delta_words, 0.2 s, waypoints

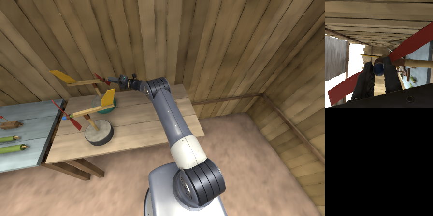R -349 555 684, -98 -11 18, -4 94 33, 17. Base. Head -12 52. Camera 809, 0 78 62, 100 0 0

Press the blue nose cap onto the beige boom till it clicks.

R left 8 near 1 close 17 B500499500
